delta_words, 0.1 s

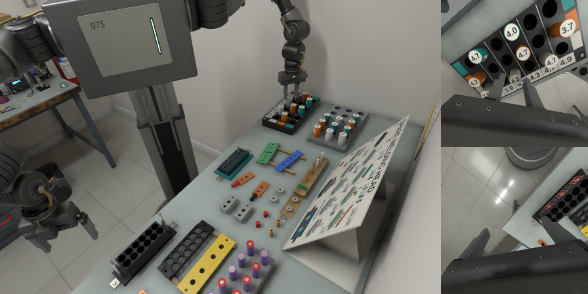R -460 570 353, 0 100 0, 97 0 25, 110. L 256 626 1068, 0 100 0, -99 0 -13, 38. Base. Camera 713, -7 64 76, 99 12 0

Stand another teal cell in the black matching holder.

R right 0 L right 29 up 27 near 24 ccw 2 B500500500
